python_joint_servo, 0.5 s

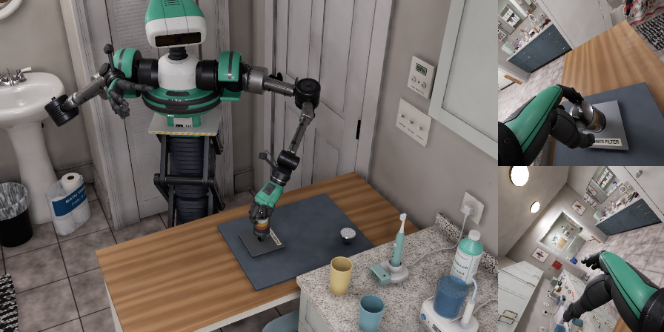R joints 76 41 -44 118 -144 58 -45, 526 -22 625, 43 90 0, 90 -43 -3, 96, tips 15 -12 123, 21 106 124, 4 106 125, -13 107 122, -28 104 102. L joints 74 78 -88 94 107 -45 -34, 474 352 144, -6 -2 -100, -76 65 3, 68, tips 15 -5 124, 24 -89 126, 7 -88 126, -10 -41 65, -22 -40 58. Torso joints 354. Base. Camera 1957 417 1390, -82 -6 -57, -7 100 -1
right.servo_j([1.327, 0.713, -0.767, 2.064, -2.506, 1.006, -0.777])
right.gripper.move(0.096)
right.move_thumb(0.015, -0.012, 0.123)
right.move_index(0.021, 0.106, 0.124)
right.move_middle(0.004, 0.106, 0.125)
right.move_ring(-0.013, 0.107, 0.122)
right.move_little(-0.028, 0.104, 0.102)
left.servo_j([1.284, 1.359, -1.534, 1.648, 1.874, -0.778, -0.598])
left.gripper.move(0.068)
left.move_thumb(0.015, -0.005, 0.124)
left.move_index(0.024, -0.089, 0.126)
left.move_middle(0.007, -0.088, 0.126)
left.move_ring(-0.010, -0.041, 0.065)
left.move_little(-0.022, -0.040, 0.058)
torso.move(0.354)
base.move(0.000, 0.000, 0.000)

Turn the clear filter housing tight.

left.servo_j([1.287, 1.404, -1.558, 1.923, 1.008, -0.828, 0.797])
left.gripper.move(0.069)
left.move_thumb(0.015, -0.004, 0.124)
left.move_ring(-0.010, -0.040, 0.066)
left.move_little(-0.022, -0.040, 0.059)
